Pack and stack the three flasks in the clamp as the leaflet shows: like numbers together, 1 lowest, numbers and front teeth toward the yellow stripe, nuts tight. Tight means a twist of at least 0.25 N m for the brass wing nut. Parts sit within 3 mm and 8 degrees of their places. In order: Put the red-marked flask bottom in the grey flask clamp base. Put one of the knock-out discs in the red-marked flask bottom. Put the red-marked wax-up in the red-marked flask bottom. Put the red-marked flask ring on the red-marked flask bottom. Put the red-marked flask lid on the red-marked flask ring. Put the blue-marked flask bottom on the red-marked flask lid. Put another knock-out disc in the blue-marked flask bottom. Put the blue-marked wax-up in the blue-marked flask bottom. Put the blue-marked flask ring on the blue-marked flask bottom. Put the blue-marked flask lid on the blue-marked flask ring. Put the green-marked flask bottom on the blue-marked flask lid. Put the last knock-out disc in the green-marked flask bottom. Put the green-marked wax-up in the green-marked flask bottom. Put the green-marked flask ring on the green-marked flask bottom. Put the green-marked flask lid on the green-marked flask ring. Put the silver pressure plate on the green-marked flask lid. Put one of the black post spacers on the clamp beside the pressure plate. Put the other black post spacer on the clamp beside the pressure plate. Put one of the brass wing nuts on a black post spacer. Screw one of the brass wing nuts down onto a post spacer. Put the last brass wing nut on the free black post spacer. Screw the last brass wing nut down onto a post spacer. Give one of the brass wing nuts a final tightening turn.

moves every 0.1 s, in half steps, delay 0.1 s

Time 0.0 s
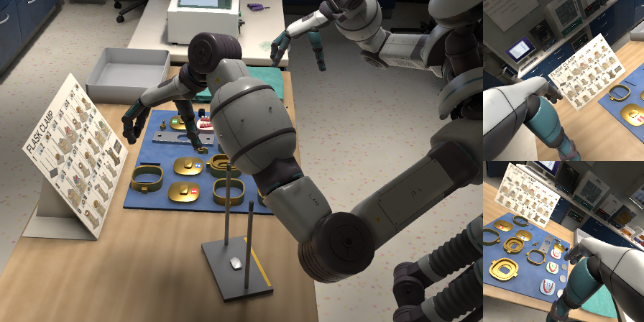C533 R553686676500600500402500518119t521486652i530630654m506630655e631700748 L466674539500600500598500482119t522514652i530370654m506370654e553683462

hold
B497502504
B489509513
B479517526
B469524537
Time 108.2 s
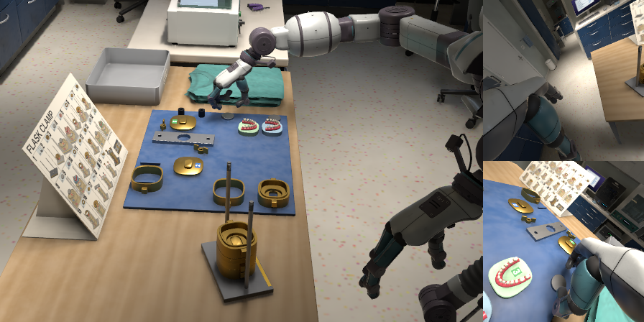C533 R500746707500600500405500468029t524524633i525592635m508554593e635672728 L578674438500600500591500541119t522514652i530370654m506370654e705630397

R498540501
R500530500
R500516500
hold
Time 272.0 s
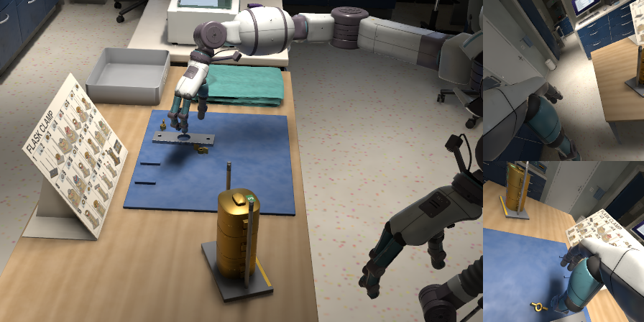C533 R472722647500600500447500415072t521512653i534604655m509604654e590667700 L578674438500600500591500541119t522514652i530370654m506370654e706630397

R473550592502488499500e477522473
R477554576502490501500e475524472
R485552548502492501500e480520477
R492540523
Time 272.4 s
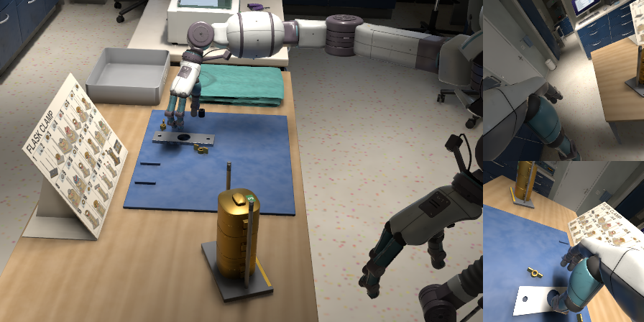C533 R467732664500600499454499411072t521512653i534604655m509604654e586672695 L578674438500600500591500541119t522514652i530370654m506370654e705630396

R497520505
R500508500
hold
hold
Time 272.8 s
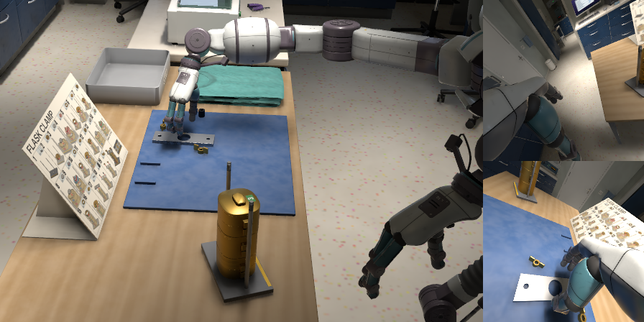C533 R466736666500600500455500411072t521512653i534604655m509604654e585673694 L578674438500600500591500541119t522514652i530370654m506370654e705630396

R500500500
hold
hold
R500500500500496500500
R500502500500490500500
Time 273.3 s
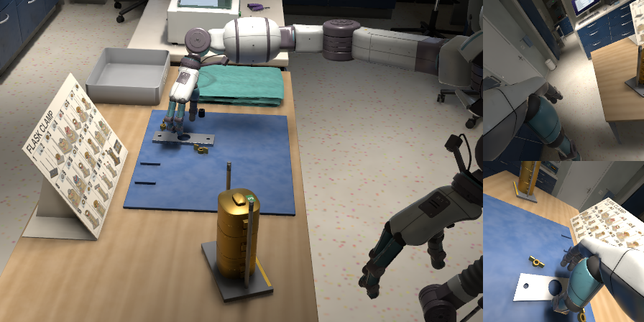C533 R466736666500600500455500411072t521512653i534604655m509604654e585672694 L578674438500600500591500541119t522514652i530370654m506370654e705630396

R500506500500480500500
R498508501500474500500
R498510501499468498500
R499510502499466498500
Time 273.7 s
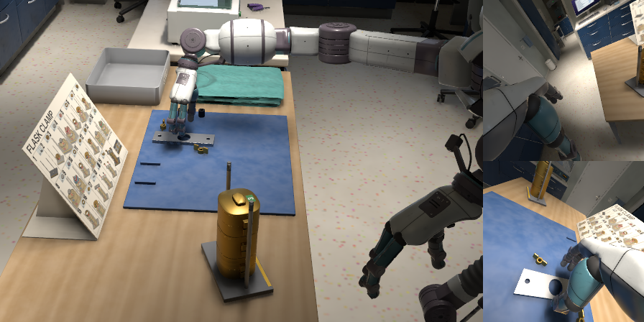C533 R466737666499600500469500405072t521512653i534605655m509604654e581673690 L578674438500600500591500541119t522514652i530370654m506370654e705630396

R500510500500466500500
R500512500502470499500
R500526500502478499500
R500538500502488499500
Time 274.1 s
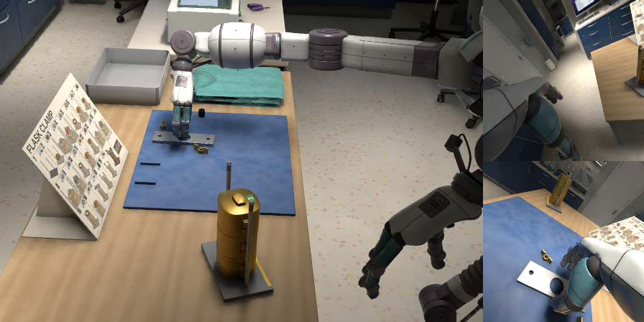C533 R466739667500600499491499400072t521512653i534605655m509604654e573674678 L578674438500600500591500541119t522514652i530370654m506370654e705630396

R501544502
R500536500502498499500
R500522500
hold
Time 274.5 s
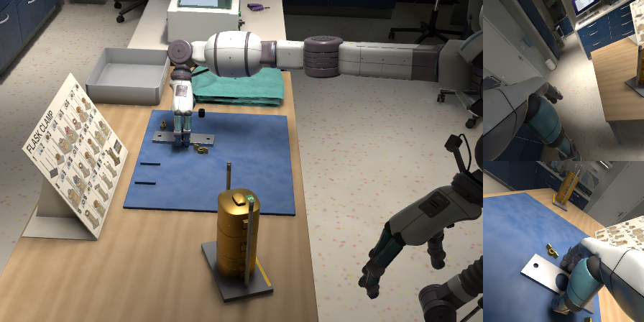C533 R466747667500600500495500400072t521512653i534605655m509604654e569677669 L578674438500600500591500541119t522514652i530370654m506370654e705630396

hold
hold
hold
R501502502
hold
